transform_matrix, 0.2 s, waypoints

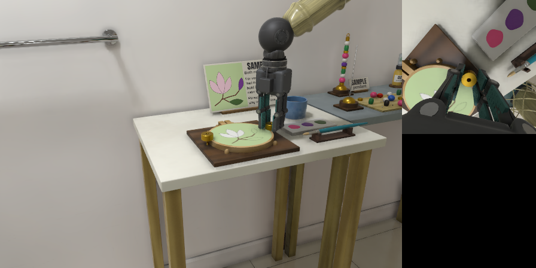R 673 -283 49, 0 0 -100, -100 -6 0, 29. Base. Camera 234 450 351, 65 -66 -37, -72 -69 -3
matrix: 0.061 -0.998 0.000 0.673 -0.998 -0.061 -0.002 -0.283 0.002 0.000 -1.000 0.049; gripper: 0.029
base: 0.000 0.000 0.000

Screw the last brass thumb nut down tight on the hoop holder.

matrix: -0.035 -0.999 0.000 0.673 -0.999 0.035 -0.002 -0.284 0.002 0.000 -1.000 0.050; gripper: 0.000
